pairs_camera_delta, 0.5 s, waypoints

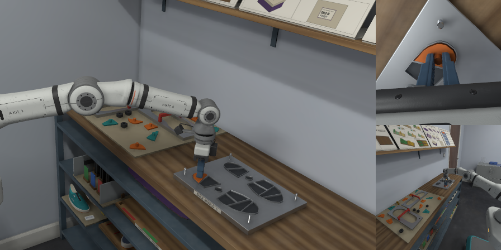R 41 161 1421, -9 91 41, 15 -40 91, 12. Base. Camera 763, 9 -91 -41

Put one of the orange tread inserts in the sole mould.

position x=+0 y=+1 z=+0 grip=+15
